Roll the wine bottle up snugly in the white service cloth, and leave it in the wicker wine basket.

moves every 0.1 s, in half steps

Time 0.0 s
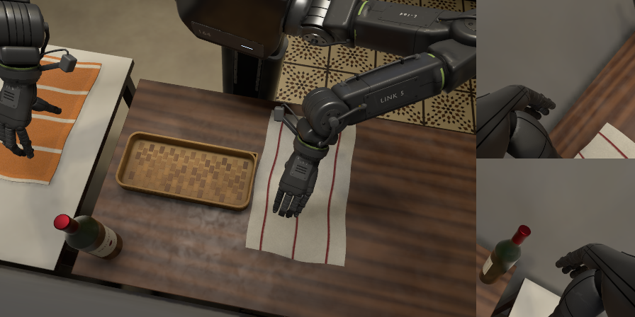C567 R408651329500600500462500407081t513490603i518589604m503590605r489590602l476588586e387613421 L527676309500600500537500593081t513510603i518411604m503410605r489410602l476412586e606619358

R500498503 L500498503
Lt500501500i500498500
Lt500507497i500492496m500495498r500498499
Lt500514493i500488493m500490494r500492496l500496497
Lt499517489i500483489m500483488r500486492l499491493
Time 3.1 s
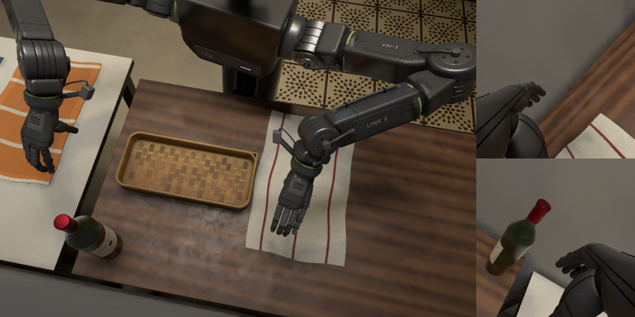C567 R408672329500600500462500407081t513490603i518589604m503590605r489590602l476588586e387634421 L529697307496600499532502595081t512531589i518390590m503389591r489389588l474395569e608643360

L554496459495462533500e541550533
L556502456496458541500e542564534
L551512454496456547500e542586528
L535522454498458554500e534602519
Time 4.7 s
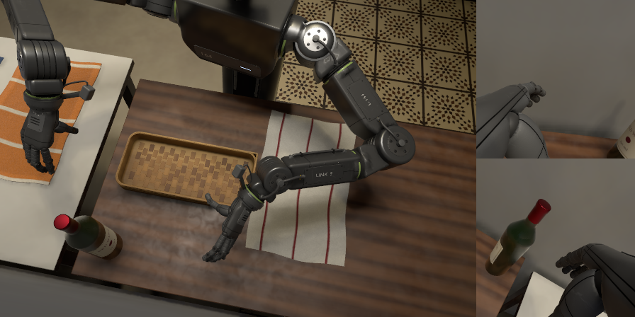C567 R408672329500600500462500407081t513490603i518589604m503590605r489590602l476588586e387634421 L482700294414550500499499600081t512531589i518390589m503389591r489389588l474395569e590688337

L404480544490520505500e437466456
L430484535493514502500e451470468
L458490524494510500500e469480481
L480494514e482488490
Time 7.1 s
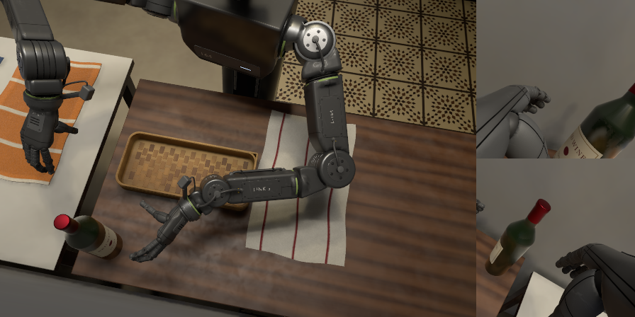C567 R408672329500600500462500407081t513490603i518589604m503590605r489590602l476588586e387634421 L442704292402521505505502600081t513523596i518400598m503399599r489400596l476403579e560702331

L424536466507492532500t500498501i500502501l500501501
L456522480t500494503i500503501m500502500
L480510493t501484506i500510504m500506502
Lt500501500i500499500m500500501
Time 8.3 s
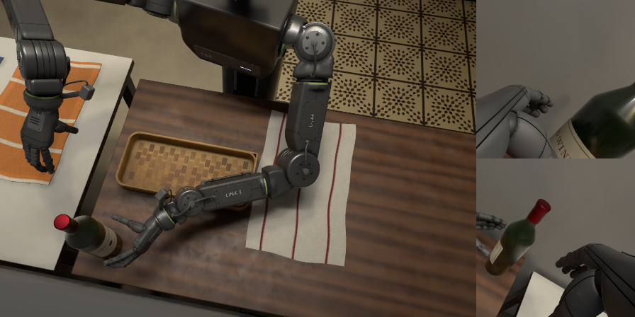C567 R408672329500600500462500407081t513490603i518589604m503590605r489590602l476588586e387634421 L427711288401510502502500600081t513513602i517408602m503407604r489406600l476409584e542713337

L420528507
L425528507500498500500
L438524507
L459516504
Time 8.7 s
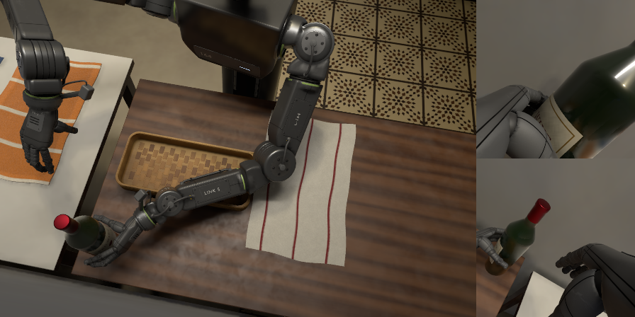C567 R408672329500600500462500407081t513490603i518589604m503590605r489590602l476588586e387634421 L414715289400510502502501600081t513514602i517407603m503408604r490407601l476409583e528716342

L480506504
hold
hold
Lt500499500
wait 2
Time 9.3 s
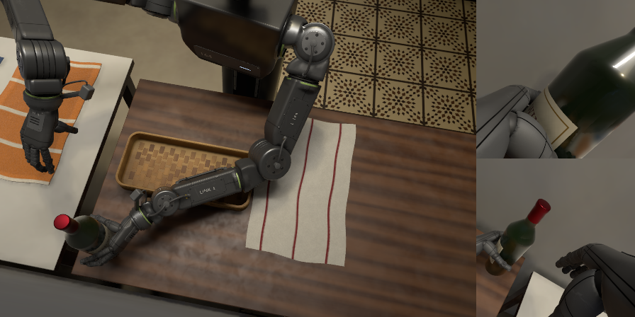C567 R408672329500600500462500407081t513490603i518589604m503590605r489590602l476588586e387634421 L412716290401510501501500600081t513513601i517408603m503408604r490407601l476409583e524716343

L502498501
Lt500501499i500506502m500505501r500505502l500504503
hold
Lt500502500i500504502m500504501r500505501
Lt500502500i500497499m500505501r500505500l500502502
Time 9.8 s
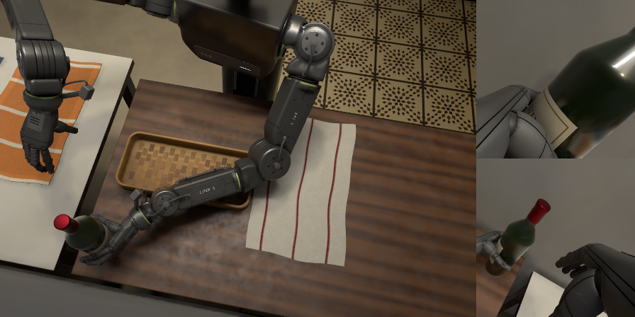C567 R408672329500600500462500407081t513490603i518589604m503590605r489590602l476588586e387634421 L412716290401510501501500600081t513515601i517412604m503412605r490412602l476413586e524716343

Lm500506501r500505500l500502501
Lt500500499m500505500r500505500l500503502
Lm500504500r500505500l500501500
Lm500504500r500505500
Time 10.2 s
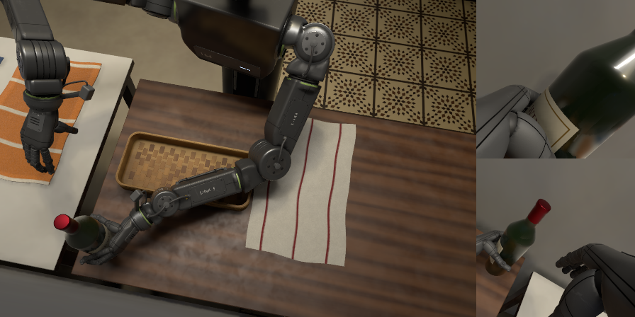C567 R408672329500600500462500407081t513490603i518589604m503590605r489590602l476588586e387634421 L413716289401510501501500600081t513517600i517409603m503418605r490418602l476416588e524716343

Lt499501500m500505500r500505500l500499499
Lm500505500r500505500l500494496
Lm500505500r500505500l500494496
Lm500505500r500505500
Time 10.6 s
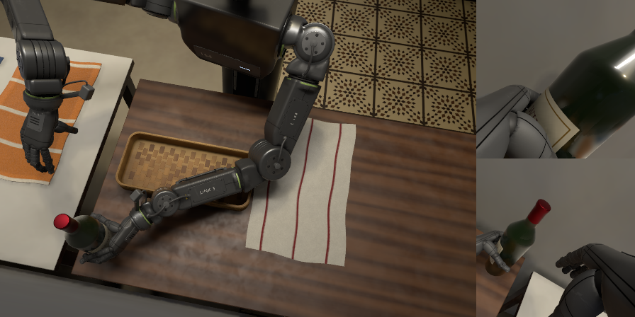C567 R408672329500600500462500407081t513490603i518589604m503590605r489590602l476588586e387634421 L412716289401510501502500600081t512518599i517409604m504424605r490424602l476412585e524716343

Lm500505500r500505500l500498499
Lm500505500r499500500
Lt500490504i500505502m500502500r500498500
Lt500473506i500514504m500505499
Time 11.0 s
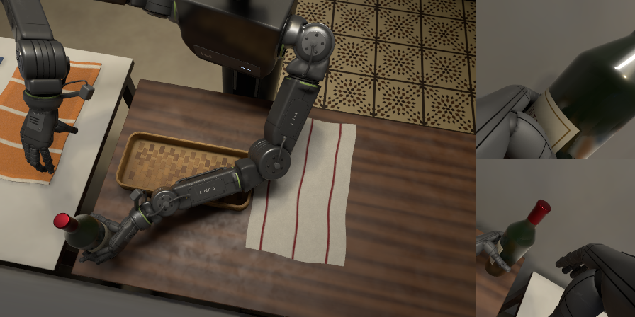C567 R408672329500600500462500407081t513490603i518589604m503590605r489590602l476588586e387634421 L412716290401510501501500600081t512515601i517412604m504428606r489425602l476410584e524716343

Lt501458504i500522505m500511498r500502500l500501501
Lt502457500i499525503m500514497r500505500
L503490500i499525503m500516496e501488490
L506476500500500497500i499522502m500517496l500501501
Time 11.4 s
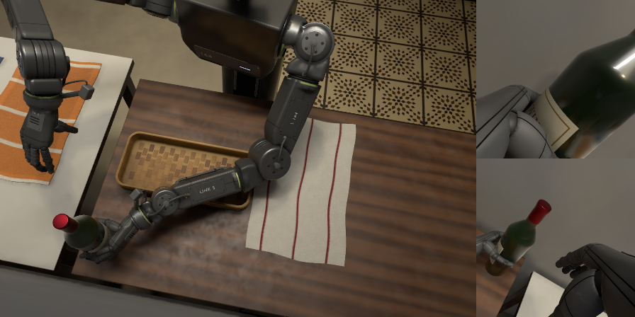C567 R408672329500600500462500407081t513490603i518589604m503590605r489590602l476588586e387634421 L412716290401510501501500600066t512502604i517419606m503428606r489425602l476411585e524716343

L513454498498500490500t501466498i500519502
L521426497496500483500
L539420497494502473500r501506500l500503502
L561430497495502464500
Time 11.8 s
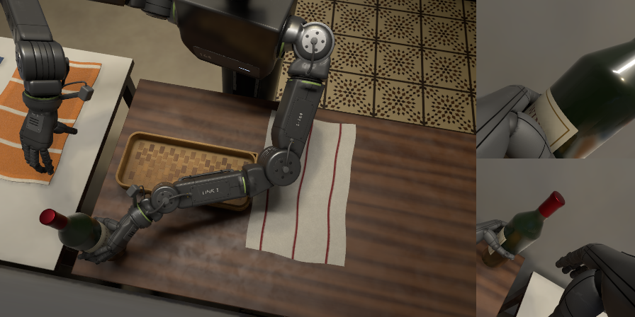C567 R408672329500600500462500407081t513490603i518589604m503590605r489590602l476588586e387634421 L416707288402520501501502600065t509501604i517418606m502427606r489424602l476412586e529707336

L576456492493502457500e572394438
L584478488492502451500e572400451
L588492487492502451500t505468498m501518496r501507500l500501501e570406462
L590496488492502451500e562410472
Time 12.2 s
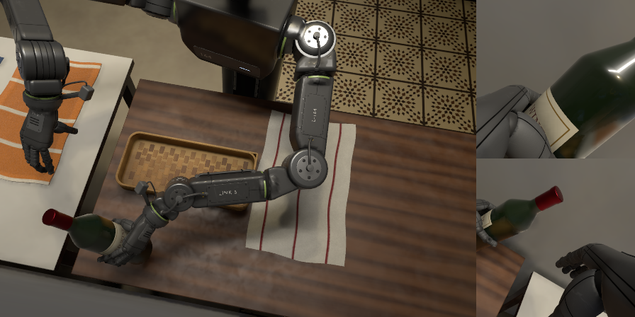C567 R408672329500600500462500407081t513490603i518589604m503590605r489590602l476588586e387634421 L429705286411545500503506600065t511501604i517418606m502427606r489425602l476414587e542692327

L590496488492504451500e555416479
L587496488492504451500t505468498r500506500l499499499e551424486
L587498488492502451500e545428491
L587500488492502451500e536438495
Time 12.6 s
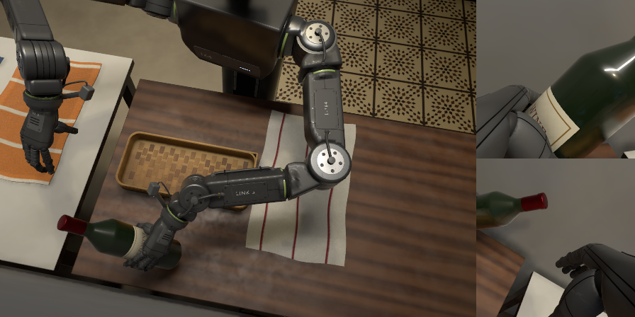C567 R408672329500600500462500407081t513490603i518589604m503590605r489590602l476588586e387634421 L444707284426567498506509599065t512501604i517418606m502427606r489425602l476413586e551680324

L584502488492502451500t503469498i500519502r501505500l501498499e538442499
L584502488492502451500e533448499
L581506489491502452500e527456502
L583506487491502452500e521458503
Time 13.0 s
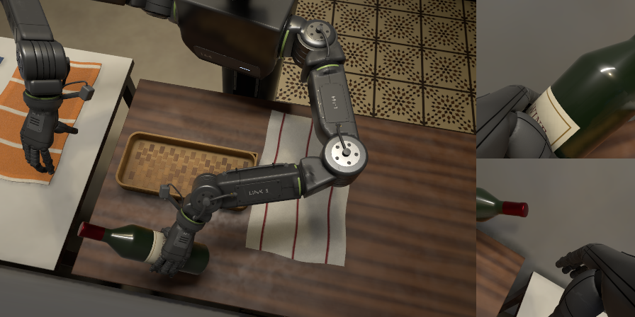C567 R408672329500600500462500407081t513490603i518589604m503590605r489590602l476588586e387634421 L458710281447585495510512599065t513500604i517419606m502427606r489425602l477412585e557672324

L581508489492502451500e519466503
L580510490492502451500e511472502
L579512489492502451500t501470498i500518502m502518496l500501501e509474502
L579516489491502452500e509478502
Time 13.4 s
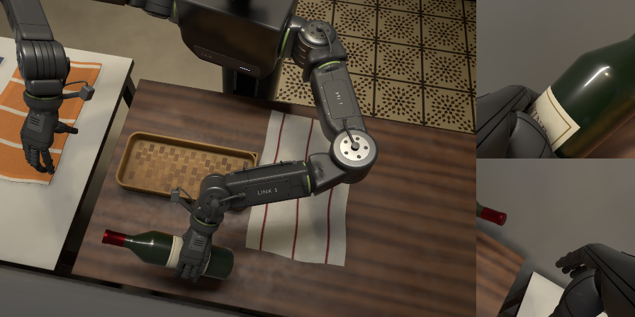C567 R408672329500600500462500407081t513490603i518589604m503590605r489590602l476588586e387634421 L472714279472596491515513598065t513500604i517419606m503427606r489425602l477412586e561667325

L577518490491502452500e506478502
L576516489491502452500e502482501
L569516491493502457500t499470498r500506500l500502501e502486501
L558510492493502462500e497490500
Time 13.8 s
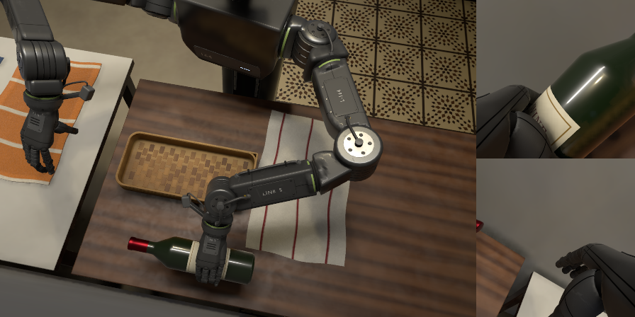C567 R408672329500600500462500407081t513490603i518589604m503590605r489590602l476588586e387634421 L485719276498599487520513597065t513500604i517419606m503427606r489425602l477414587e563664325

L541504496495500475500e497492500
L523498498497500485500l500499499e497496500
L509492502e497496500
Le496500499
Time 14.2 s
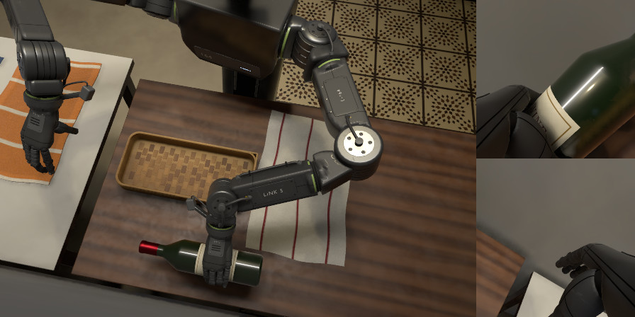C567 R408672329500600500462500407081t513490603i518589604m503590605r489590602l476588586e387634421 L489720276507599485521513597065t513500604i517419606m503427606r489425602l477414586e563663325

Ll500497499
hold
hold
Lt498470498m501518497r500507501l500502501
hold
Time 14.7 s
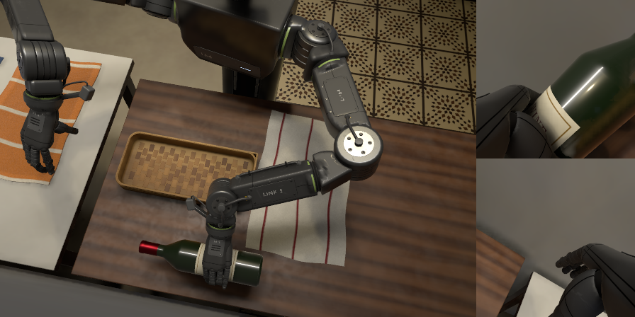C567 R408672329500600500462500407081t513490603i518589604m503590605r489590602l476588586e387634421 L489720276507599485521513597065t513500604i517419606m504427606r489425603l477412585e563663325

hold
L500488506r500506500l500499499
hold
hold
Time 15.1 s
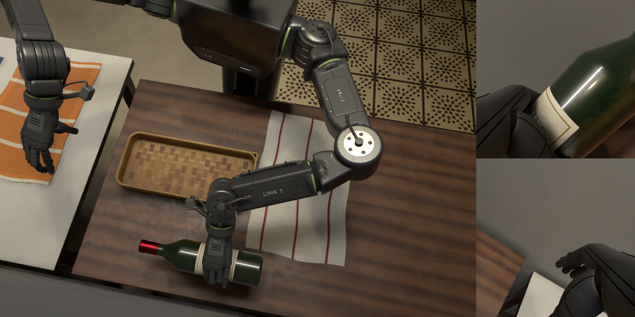C567 R408672329500600500462500407081t513490603i518589604m503590605r489590602l476588586e387634421 L489720276507599485521513597065t513500604i517419606m504427606r489425603l477412585e563663325

hold
hold
B495503500
B487508500
B477513501
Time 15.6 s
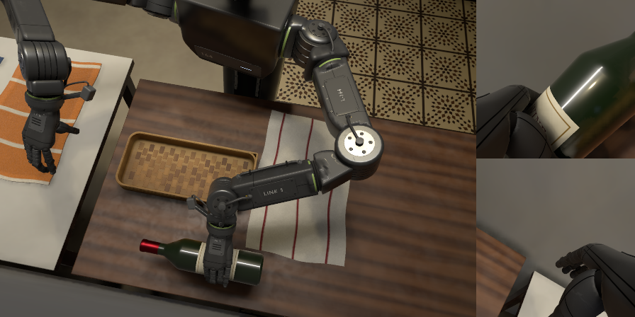C567 R409673330501600501462501407081t513490603i518589604m503590605r489590602l476588586e389634423 L490720277507599486521513597065t513500604i517419606m504427606r489425603l477412585e565663327

B469518501
B461523501
B454528501
B448531501
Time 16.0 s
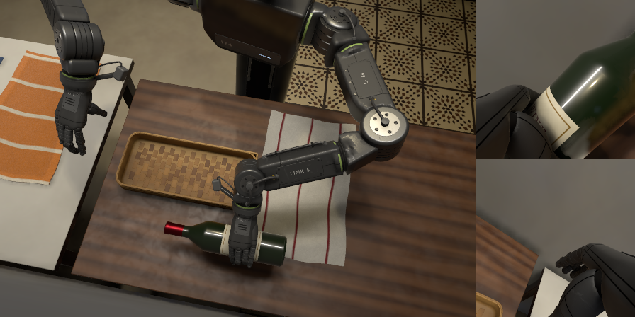C567 R425672342500600500463500407081t513490603i518589604m503590605r489590602l476588586e404634434 L506720289507599485521513597065t513500604i517419606m504427606r489425603l477412585e581663338

B444533501
B442534501
B441534502
B441534502
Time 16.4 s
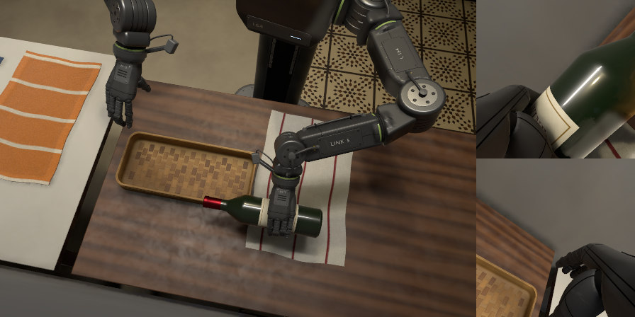C567 R448672359500600500463500407081t513490603i518589604m503590605r489590602l476588586e426634451 L529720306507599485520513597065t513500604i517419606m504427606r489425603l477412585e603663356

B443533501
B447532501
B453528501
Lt498470498i500517502l500499500 B459524501
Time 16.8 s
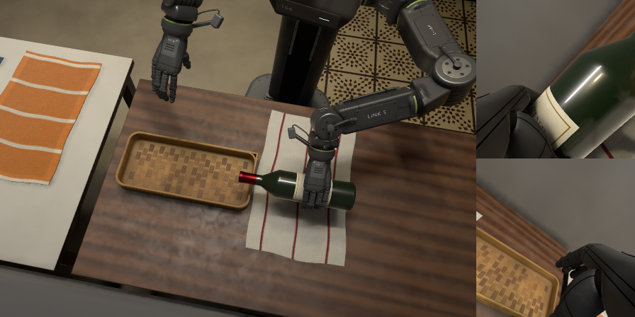C567 R468672373500600500463500407081t513490603i518589604m503590605r489590602l476588586e447634466 L549720321507599485520513597065t513500604i517419606m504427606r489425603l477412585e625663372

B466520501
B474516501
Ll500502501 B484510500
B493504500
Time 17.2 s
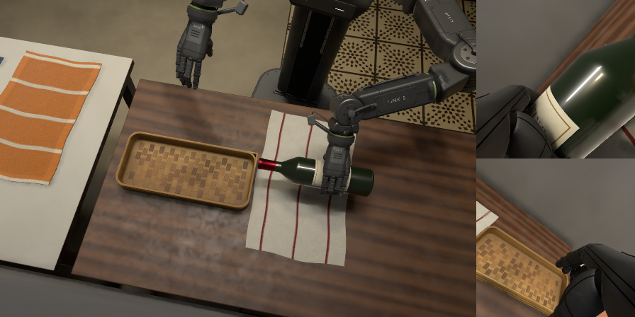C567 R481672383500600500463500407081t513490603i518589604m503590605r489590602l476588586e458634474 L562720331507599485520513597065t512500604i518419606m504427606r489425603l477412585e635663381

hold
hold
L499490504
hold
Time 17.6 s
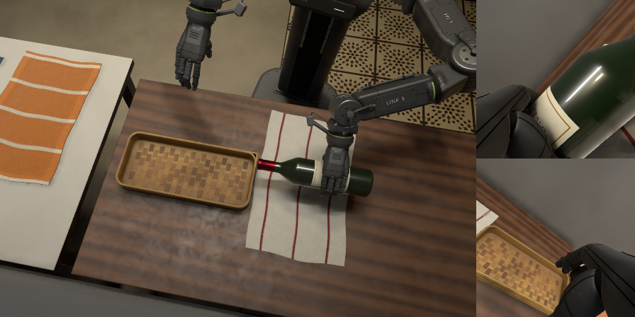C567 R480673382500600501463501407081t513490603i518589604m503590605r489590602l476588586e458634475 L561720330507599485520513597065t512500604i518419606m504427606r489425603l477413586e636663381

hold
hold
hold
hold
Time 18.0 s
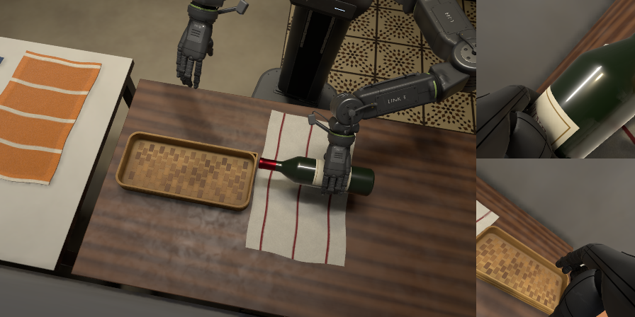C567 R481672383500600500464500407081t513490603i518589604m503590605r489590602l476588586e458634475 L562720331507599485520513597065t512500604i518419606m504427606r489425603l477413586e636663381

L500506503
L502524504500500503500
L503552505
L503570503500500506500
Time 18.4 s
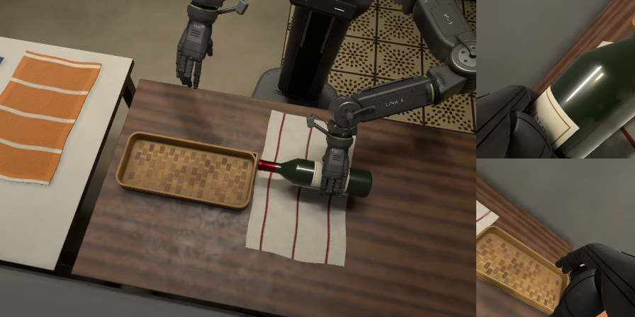C567 R481672383500600500464500407081t513490603i518589604m503590605r489590602l476588586e458634475 L562725330506599485520513597065t512500604i518419606m504427606r489425603l477413586e636666381

L503570503
L502558504e487532497
L502538504e489520498
L502520504e487510497
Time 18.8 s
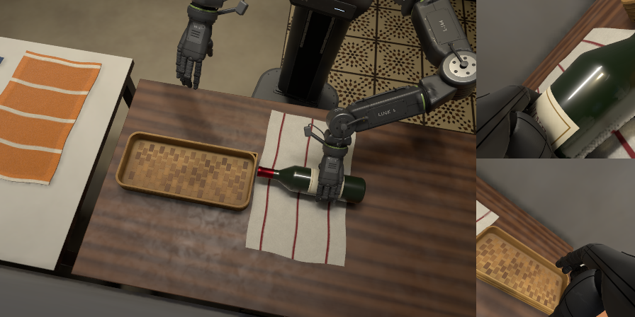C567 R481672382500600500464500407081t513490603i518589604m503590605r489590602l476588586e458634475 L562737330505599486520513597065t512500604i518419606m504427606r489425603l477413586e635672380

L500506506
L500498506
hold
Lt500470498i499517502r501506500l500499499
hold
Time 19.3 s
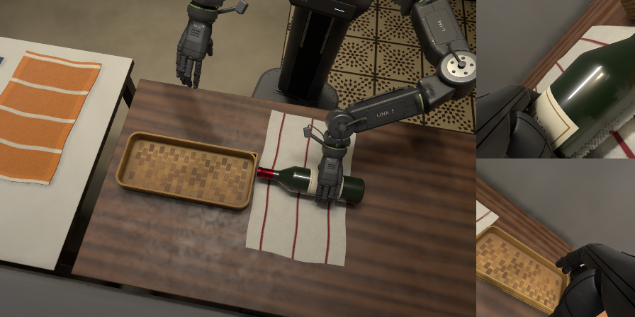C567 R481672383500600500464500407081t513490603i518589604m503590605r489590602l476588586e459635475 L562738330505599486520513597065t512500604i518419606m504427606r490424603l477412585e634672380

hold
L500492503
hold
hold
hold
L500492503
hold
Lt501470498r500506500
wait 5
R515510505500496500500t500502501i500498501m500498500r500498500l500499501 Lt501476500i499513502m500514498r500505500
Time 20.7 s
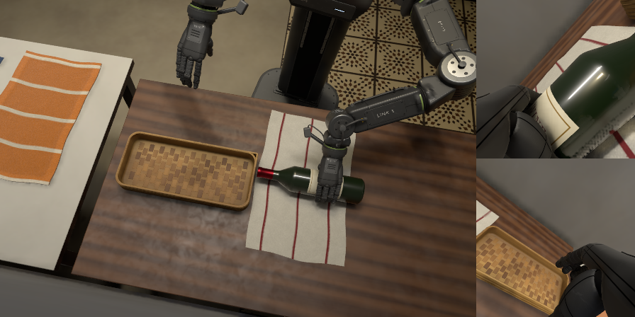C567 R481672383500600500464500407081t513490603i518589604m503590605r489590602l476588586e459635475 L562738330505599486520513597065t512500604i518419606m504427606r490424603l477412585e634672380

R531524503500494500500t500507501i500493501m500492500r500492500l500495503 L500498503t500491501i500505501m500506500r500502500
R554542505500488500500t500511501i500488501m500488500r500488500l500491504 Lt500501500i500499500m500499500r500499500
R571556503500484500500t500513500i500488500m500488500r500488500l501491504 Lr500499500l500498499
R581566504500482500500t500505501i500499500m500499500r500495500l501496502 Lt500501500i500500501m500499500r500498500l500497498
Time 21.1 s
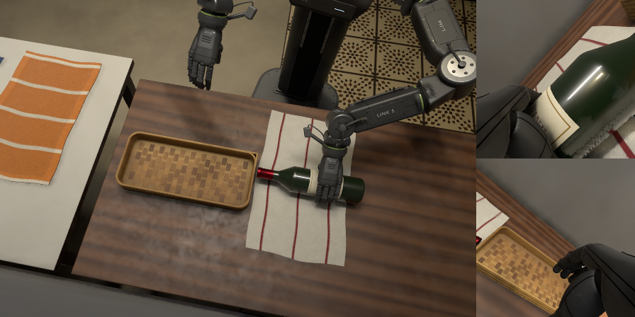C567 R488678383500600500469500405064t513501605i518577606m503578605r490578602l477579590e459635472 L562738330504599486520513597070t513503604i518415605m504425607r490423603l477411585e634672380

R585570502500482500500t501519500i500492501m500495500r500496500l500496502 L500496503t500501500i500500501m500498500r500498500l500497498
R587572504498480499500t500503500i500497500r500497500 L500482503t499505500i500498500m500494500r500495500l500495496
R587570504498480499500t500514499i500492500l500497501e518506455 L502462501t499509499i500493496m500486499r500491499l499491493
R587570504498480499500t499494499i500501499 L503430503t500508498i500491494m500487498r500491499
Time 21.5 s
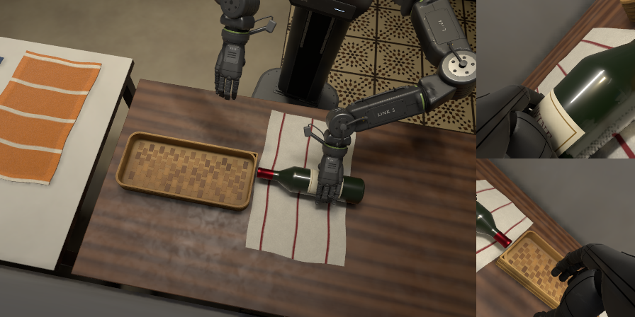C567 R502690383500600500480500402049t513511605i518571606m503574605r490574602l477575592e461637466 L562735330504599486520513597081t512509603i518410604m504418607r490417603l476405580e635671380

R587570504500482500500 L505408510t500504499i500493496r500493499
R585572502501482498500 L517406536503506500500t500499500i500499499r500496499l501500500e538452512
R584574504501482498500 L530424566507512501500i500503502l501502502e558456519
R581576504498482499500 L545454597511518502500i500505503r500499500l500503503e580472527
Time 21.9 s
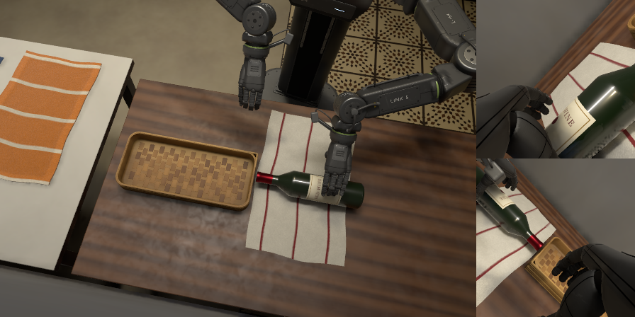C567 R516703383500600500490500400055t512506604i518573605m503573605r490574602l477575592e465639456 L564721335504599487522512597081t512512603i518405601m504410605r490410602l476401577e641664382

R578578504498484499500 L552480617514522502500i500505503l500504503e586488532
R577580503498484499500 L557508626514524502500l500504503e588504536
R572584502500486500500 L556528625514524502500l500504503e584514538
R567586502500488500500 L553550622514522502500i500501501l500503503e574526537
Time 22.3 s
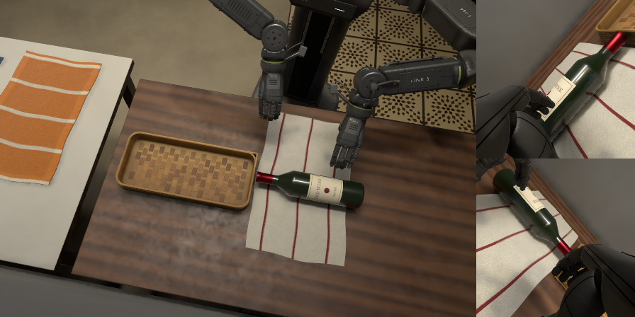C567 R530716383500600500499500400055t512506604i518573605m503573605r490573602l477575592e471644445 L573720354501600493534506594081t512511603i518410603m504410605r490410602l476406581e655663388

R561588503500488500500 L551562615513518501500l500504503e565532535
R553576503 L542560598510514501500l500504503e553532530
R540558503498492499500 L533548579507512501500l500503502e537524524
R524536503 L518530550
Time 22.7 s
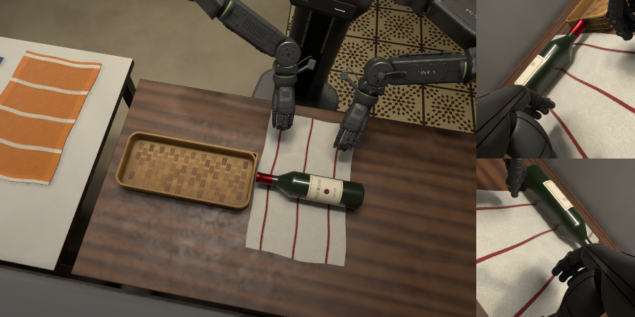C567 R539730383500600500505500400055t512506604i518573605m503573605r490573602l477575592e476652436 L581730371500600498543502590081t512511603i518410604m504410605r490410602l476411585e665668393

R510516504 L509516526
L502504510503502500500
hold
hold
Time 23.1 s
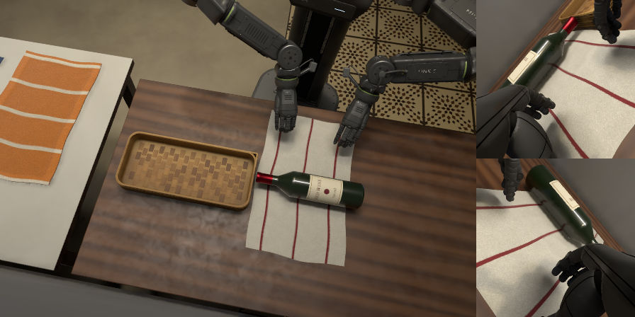C567 R540732383500600500506500400055t512506604i518573605m503573605r490573602l477575592e477654435 L582732374500600500545500589081t512511603i518410604m504410605r490410602l476411585e667669394

hold
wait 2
R497498503 L499502502
hold
hold
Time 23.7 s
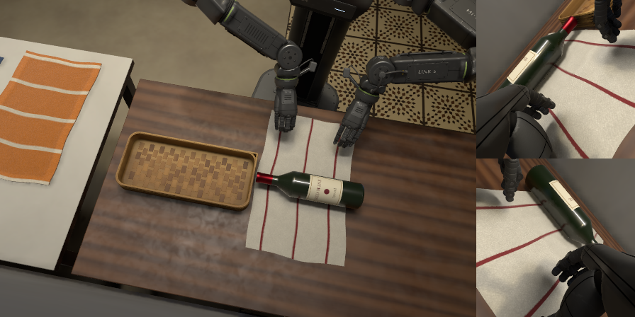C567 R540732383500600500506500400055t512506604i518573605m503573605r490573602l477575592e477654435 L582732374500600500545500589081t512511603i518410604m504410605r490410602l476411585e667669394

R499498504
L499498502
hold
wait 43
R499504502 L500504503t500495501i500502500m500501500r500501500
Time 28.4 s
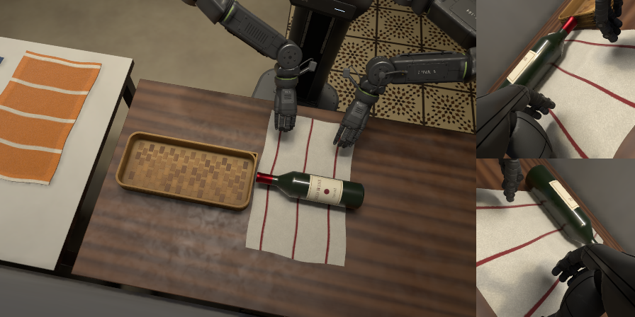C567 R540732383500600500506500400055t512506604i518573605m503573605r490573602l477575592e477654436 L582732374500600500545500589081t512511603i518410604m504410605r490410602l476411585e667669394

R500512500 L500512503t500487502i500507501m500507500r500506500l500504502
R500522500 L500522503t500489502i500510501m500512500r500512500l500508504
R500530500 L499530502t500492501i500510501m500512501r500512500
R502534501 L499536502t500494500m500507500r500505500l500503502
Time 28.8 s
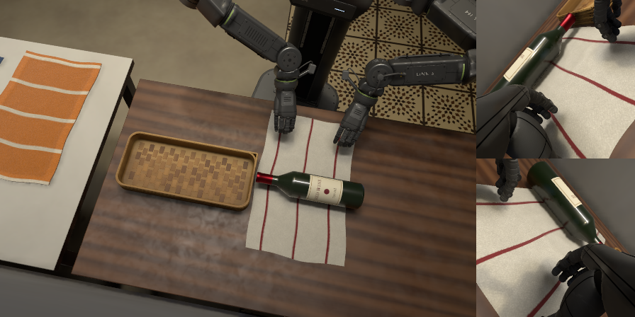C567 R540735383500600500506500400055t512506604i518573605m503573605r490573602l477575592e477656435 L582735374500600500545500589067t512500605i518421605m504421605r490421602l476418589e666671394

R502536501 L502536501i500505500m500505500r500505500l500501501
R502532501 L502530501t501500500i500500499m499500500r500504500l500506503
R502524501 L500522503t501489500i500506500m500504500
R499514502 L500514503t500498500i500502500m500502500l500501500
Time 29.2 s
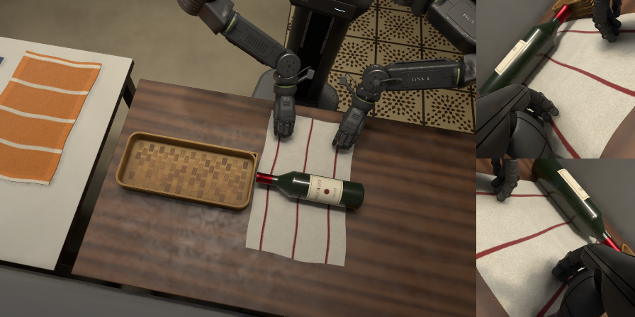C567 R541741382500600500506500400055t512506604i518573605m503573605r490573602l477575592e478661433 L582741374500600500545500589058t513495605i518425605m503424605r490426602l476423591e666673393

Lt500493500i500505500m500503500r500505500l501502501
R499506502t501500500 Lt501485499i500508500m500506500r500506500l500507501
Lt501484499i500508500l500508501
Lt501489499i500505500r500504500l500507500
